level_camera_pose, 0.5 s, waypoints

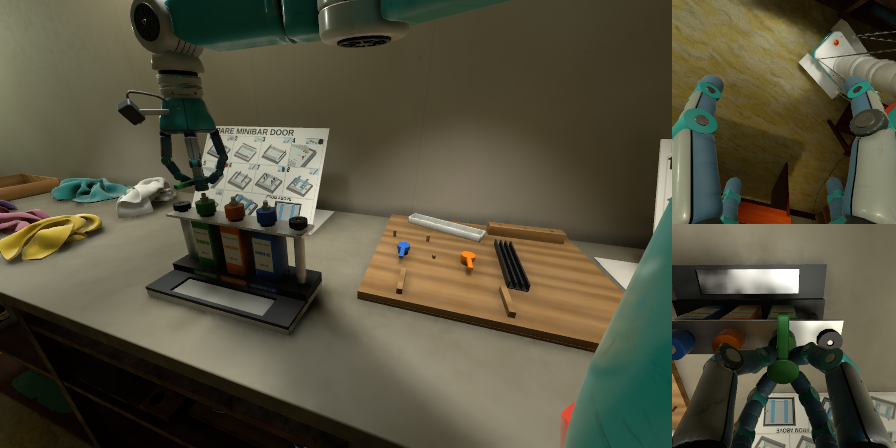R -237 108 453, -1 100 0, -42 0 91, 21, tips 0 -17 122, 16 0 123, 0 17 123, -18 0 122. L -403 -108 -118, 0 100 0, 70 0 71, 126, tips 0 73 123, 73 0 123, 0 -73 123, -73 0 123. Base. Head -46 23. Camera 1110, 0 39 92, 100 0 0
R441527363499600500458500591021t500500500i500500500m500500500r500500500 L399473221500600500570500571126t500500500i500500500m500500500r500500500 B500500500 E500500

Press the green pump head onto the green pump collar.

R441530363499600500458500591006t500519489i471500482m502472482r526500484 E501500
